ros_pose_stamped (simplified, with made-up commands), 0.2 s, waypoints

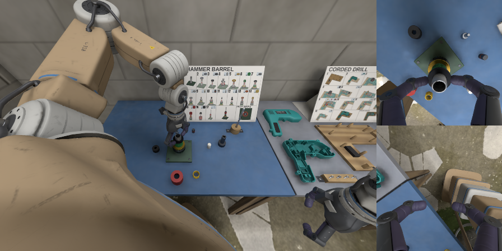R 342 -158 100, 0 0 -100, -99 -12 0, 46, tips 0 -32 130, 0 31 131. L 283 302 96, 0 0 -100, 100 8 0, 39, tips 0 28 130, 0 -27 130. Base. Head 43 48. Camera 78 55 541, 49 46 -74, 68 -74 0
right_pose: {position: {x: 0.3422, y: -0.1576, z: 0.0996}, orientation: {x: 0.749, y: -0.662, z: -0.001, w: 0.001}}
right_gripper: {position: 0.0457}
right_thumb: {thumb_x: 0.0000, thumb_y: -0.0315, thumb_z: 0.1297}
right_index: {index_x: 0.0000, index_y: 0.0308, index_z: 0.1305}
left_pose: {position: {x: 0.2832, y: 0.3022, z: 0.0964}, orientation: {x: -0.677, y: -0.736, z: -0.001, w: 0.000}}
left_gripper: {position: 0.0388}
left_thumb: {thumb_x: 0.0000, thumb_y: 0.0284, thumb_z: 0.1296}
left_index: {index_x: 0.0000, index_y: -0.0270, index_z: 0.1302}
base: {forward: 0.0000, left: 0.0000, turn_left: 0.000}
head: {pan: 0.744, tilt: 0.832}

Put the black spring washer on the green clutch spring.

right_pose: {position: {x: 0.3415, y: -0.1570, z: 0.1000}, orientation: {x: 0.749, y: -0.662, z: -0.005, w: -0.004}}
right_gripper: {position: 0.0456}
right_thumb: {thumb_x: 0.0000, thumb_y: -0.0314, thumb_z: 0.1298}
right_index: {index_x: 0.0000, index_y: 0.0309, index_z: 0.1304}
left_pose: {position: {x: 0.2831, y: 0.3032, z: 0.0879}, orientation: {x: -0.677, y: -0.736, z: -0.002, w: -0.001}}
left_gripper: {position: 0.0238}
left_thumb: {thumb_x: 0.0000, thumb_y: 0.0274, thumb_z: 0.1296}
left_index: {index_x: 0.0000, index_y: -0.0250, index_z: 0.1302}
head: {pan: 0.742, tilt: 0.833}
